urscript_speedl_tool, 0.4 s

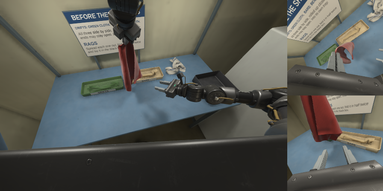R 98 475 382, -75 38 54, 58 0 81, 49. L -84 233 447, -17 83 53, 75 46 -48, 2. Base. Head -3 57. Camera 671, 0 84 54, 100 0 0

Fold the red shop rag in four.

speedl(in_tool([0.000, 0.000, 0.000, 0.00, 0.00, 0.00]), a=5) # right
rq_move(141) # right
speedl(in_tool([-0.015, -0.022, 0.004, 0.23, -0.33, 0.01]), a=5) # left
rq_move(255) # left
set_base([0.000, 0.000, 0.000])
set_head([0.00, 0.00])
